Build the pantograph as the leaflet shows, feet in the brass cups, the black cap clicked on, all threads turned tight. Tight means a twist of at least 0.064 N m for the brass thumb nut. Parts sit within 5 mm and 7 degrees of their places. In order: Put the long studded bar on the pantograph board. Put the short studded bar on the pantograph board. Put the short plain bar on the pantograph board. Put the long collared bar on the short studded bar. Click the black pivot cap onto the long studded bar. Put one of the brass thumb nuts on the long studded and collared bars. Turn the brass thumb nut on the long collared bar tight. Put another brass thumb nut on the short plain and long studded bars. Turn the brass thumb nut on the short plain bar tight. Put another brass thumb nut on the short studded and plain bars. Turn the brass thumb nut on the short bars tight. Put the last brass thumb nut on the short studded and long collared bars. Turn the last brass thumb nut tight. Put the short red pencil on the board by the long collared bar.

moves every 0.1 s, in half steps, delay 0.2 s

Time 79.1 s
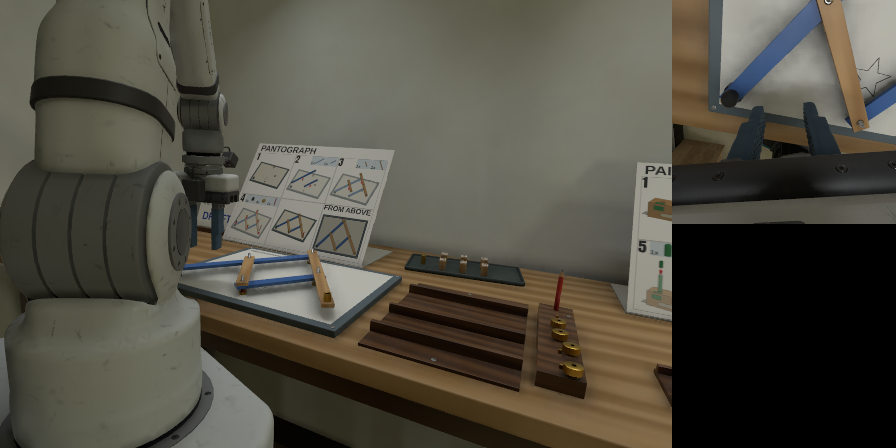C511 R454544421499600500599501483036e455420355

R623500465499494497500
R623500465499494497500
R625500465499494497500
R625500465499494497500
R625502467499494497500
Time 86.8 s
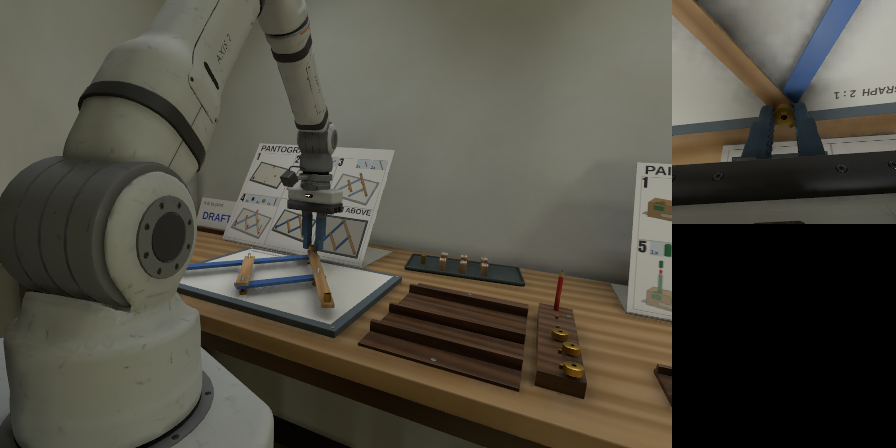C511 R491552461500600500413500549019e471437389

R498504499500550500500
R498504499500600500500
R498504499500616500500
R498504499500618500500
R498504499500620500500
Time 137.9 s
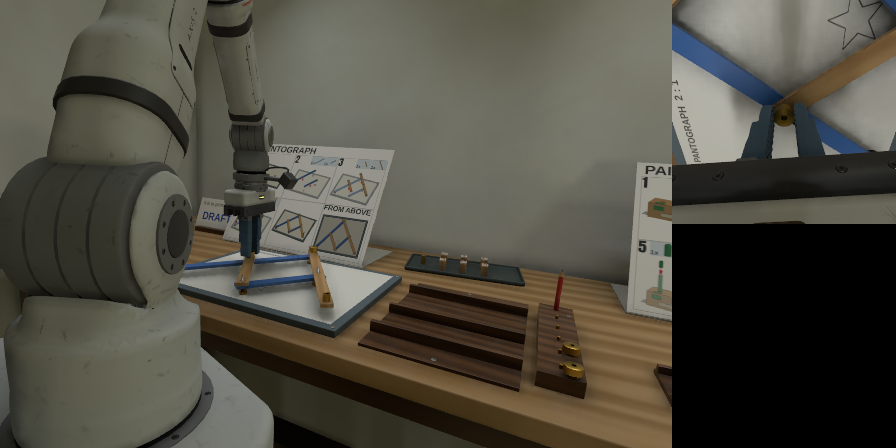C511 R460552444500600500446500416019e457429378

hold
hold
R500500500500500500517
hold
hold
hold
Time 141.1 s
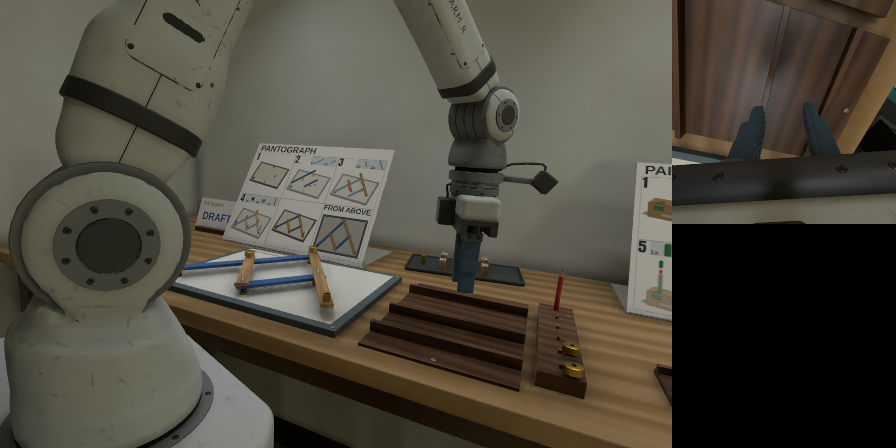C511 R556544380500600501493501400036e492426348

R592518440501480498500
R569526456501484498500
R543528472498490499500
R520518488498494499500
R506506496
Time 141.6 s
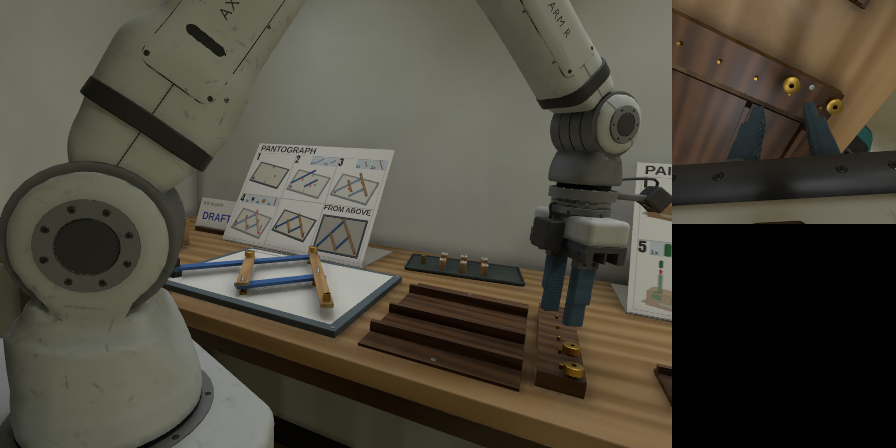C511 R577549366500600500509500400036e507433345

hold
hold
R501514503
R500528504
R501532503
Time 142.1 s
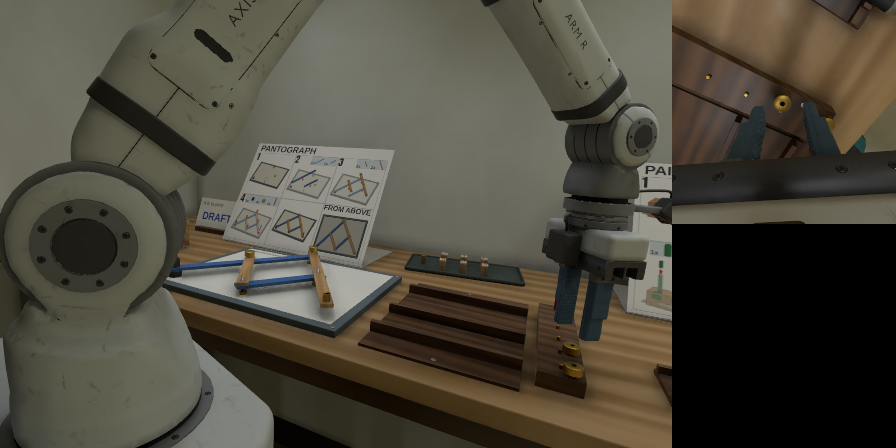C511 R578550366500600500510500400036e508434345

R500524500
R498516499
R498510499
R500504500
hold
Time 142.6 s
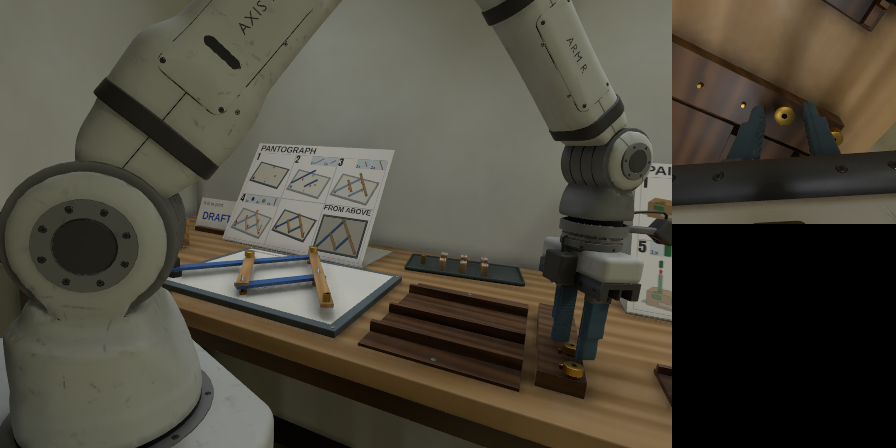C511 R578556366500600500510500400036e511436346

hold
hold
R500500500500500500475
hold
hold
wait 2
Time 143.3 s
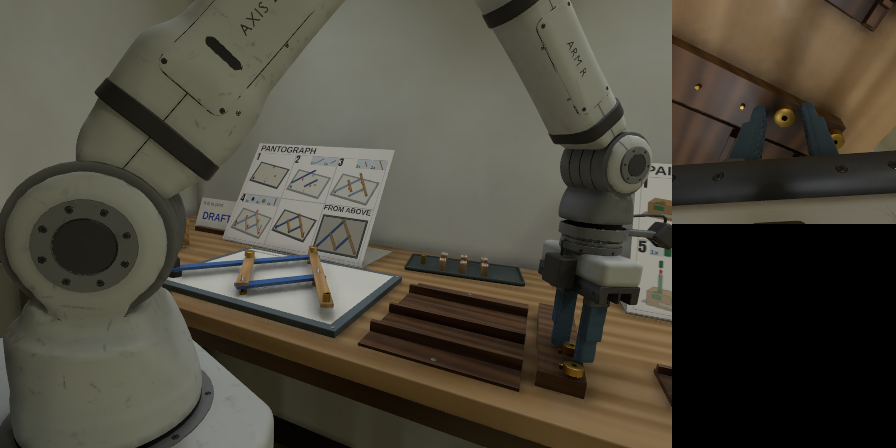C511 R578557366500600500510500400020e512436347

hold
R500492500
R500482500
R493468502500490500500
R483456506500470500500
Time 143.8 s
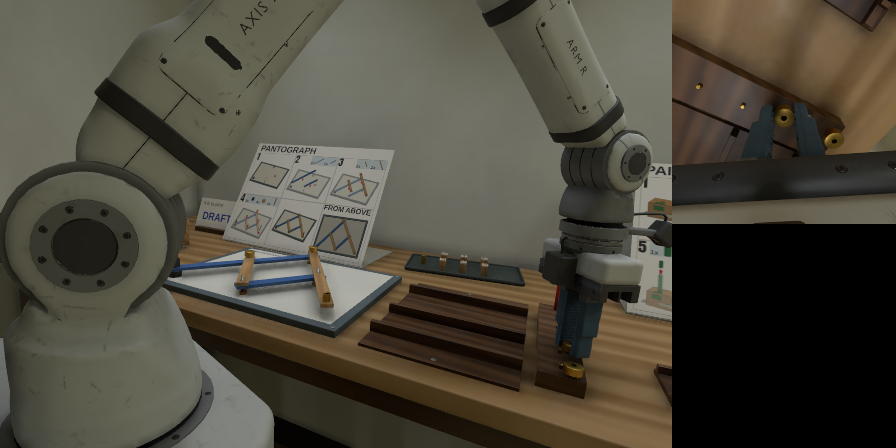C511 R578555366500600500510500400019e511435346

R462454515500444500500
R439460523500418500500
R419472531500402500500
R407486534499398502500
R402496537499396502500
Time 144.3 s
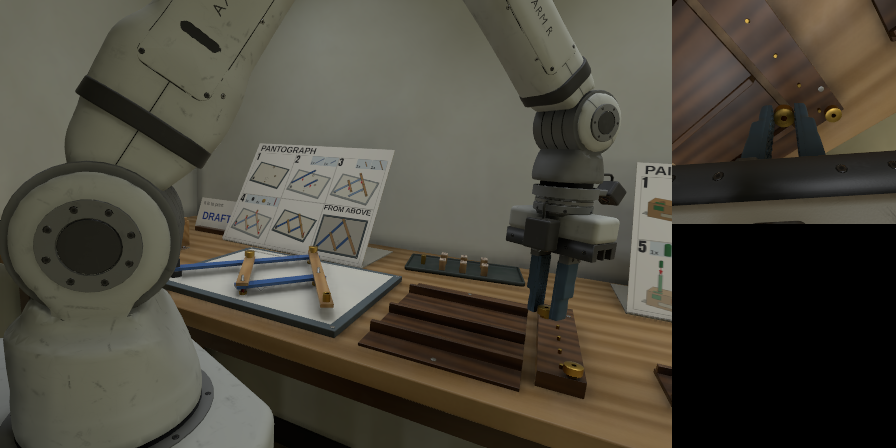C511 R565545371501600500564500423019e497428346

R401500539499396502500
R401500539502396501500
R401500539502396501500
R402500537499396502500
R401500539499398502500
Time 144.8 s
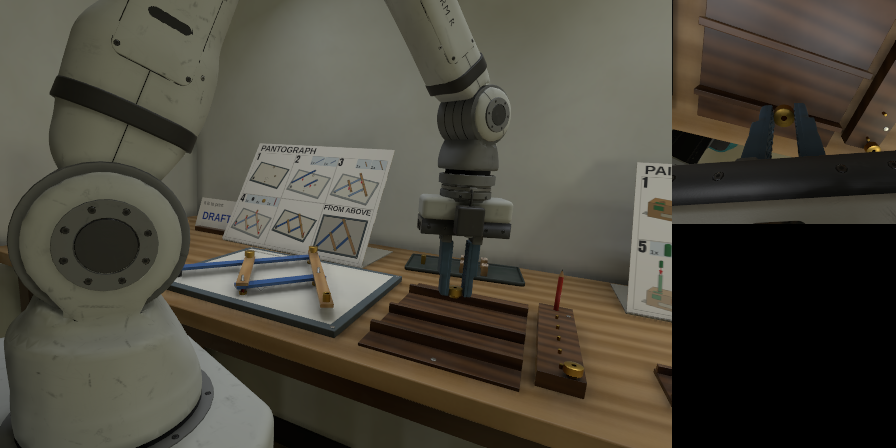C511 R538544381501600500599499511019e481421346

R401500539501398503500
R401498539501396503500
R401498539501396503500
R401500539502396501500
R401500539502396501500
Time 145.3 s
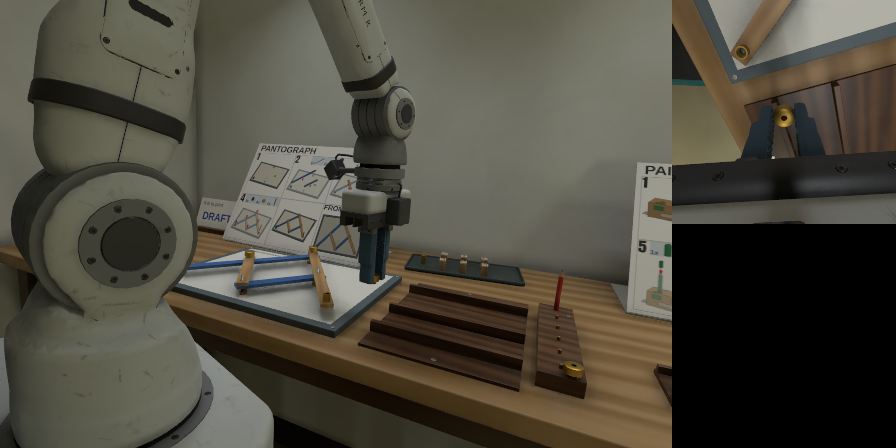C511 R511544392500600499546500589019e468419344

R401500539501398503500
R402500541499398502500
R402500541499396502500
R403500539501398503500
R406500538501402503500
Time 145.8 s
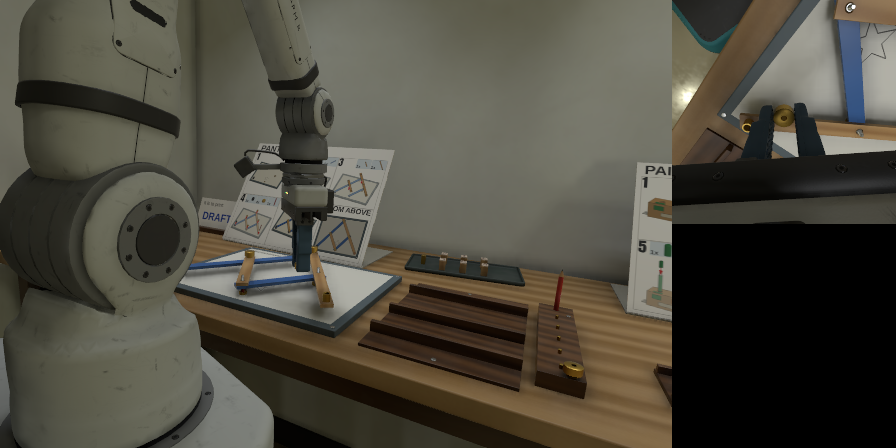C511 R484545402501600499452501588019e460418344

R419498533501416503500
R439500525499436502500
R463500518499462502500
R486500509501484503500
hold
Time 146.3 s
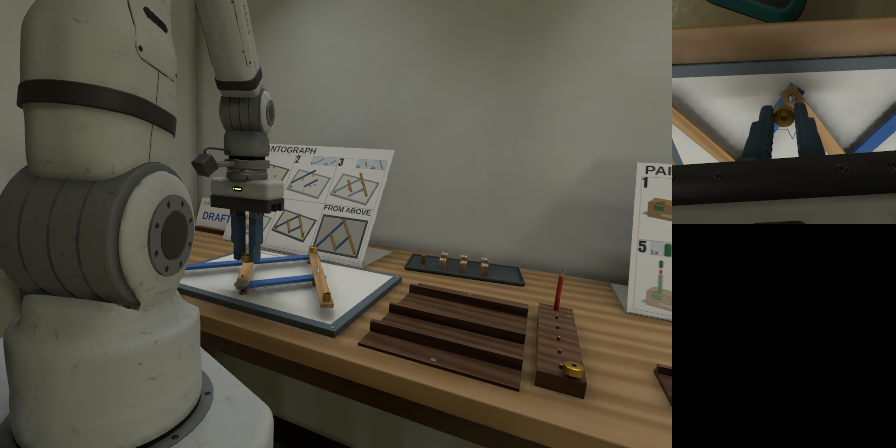C511 R465545409501600500407501537019e457418347

hold
hold
R498510499
R498522499
R500526500
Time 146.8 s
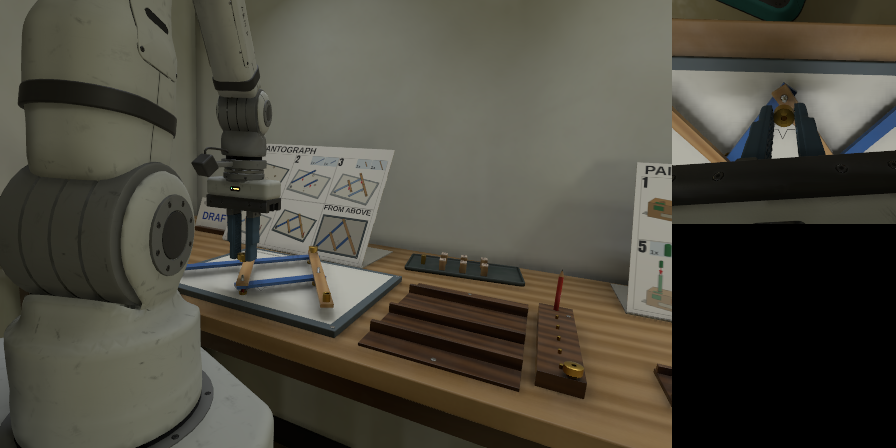C511 R464546409500600500407500536019e457418347

R500522500
R500516500
R500514500
R500512500
R500508500
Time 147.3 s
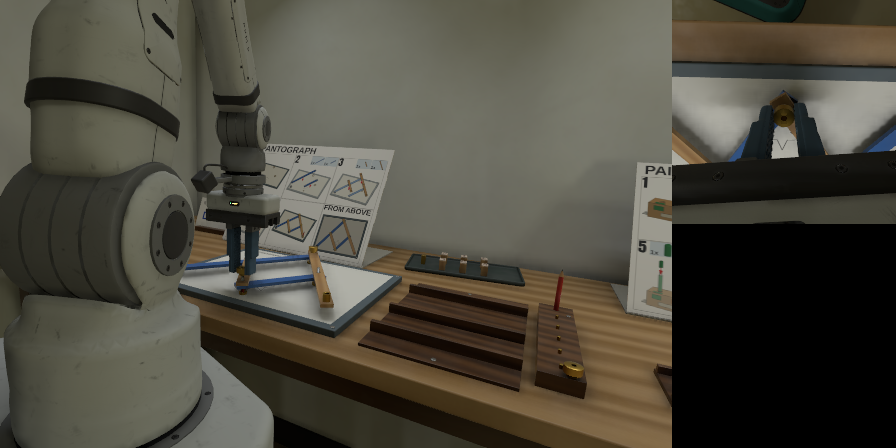C511 R464552410500600500407500536019e457419353

R500504500
hold
hold
R500502500500550500500
R500502500500600500500
R500502500500616500500
